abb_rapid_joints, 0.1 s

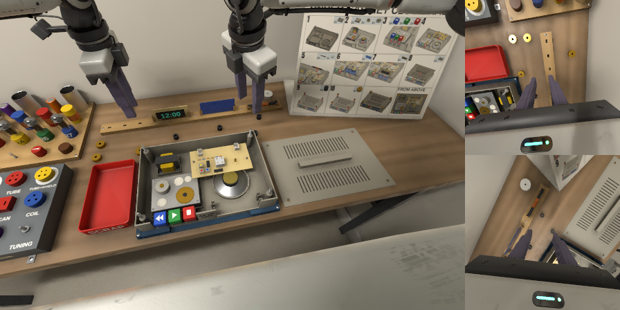R joints 105 21 -108 80 -83 83 -57, 553 -131 106, 12 -12 -99, -91 -41 -6, 55. L joints 106 21 -118 61 -66 79 -54, 591 185 98, 0 0 -100, 100 2 0, 33. Torso joints 326. Base. Head -10 55. Camera 141 -12 464, 56 -10 -82, -17 -99 0
T_ROB_R: MoveAbsJ [105.3,20.8,-107.7,79.6,-83.2,82.9,-57.3], vmax, fine, tool0;
T_ROB_R: g_MoveTo 54.9;
T_ROB_L: MoveAbsJ [106.4,21.0,-117.8,61.5,-66.0,79.2,-54.2], vmax, fine, tool0;
T_ROB_L: g_MoveTo 32.8;
Set_torso [325.7];
Set_base [0.0,0.0,0.0];
Set_head [-9.9,55.1];

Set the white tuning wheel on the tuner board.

T_ROB_R: MoveAbsJ [103.3,20.1,-109.0,71.8,-86.5,81.5,-70.2], vmax, fine, tool0;
